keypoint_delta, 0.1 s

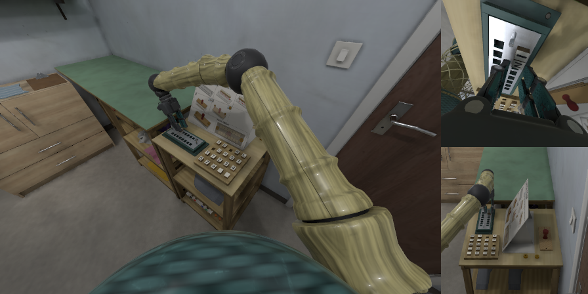R -219 499 649, 34 91 -25, 61 -1 79, 29. Head -5 46. Camera 562, 0 71 70, 100 0 0

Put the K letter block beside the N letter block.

R509466495500501501500500501
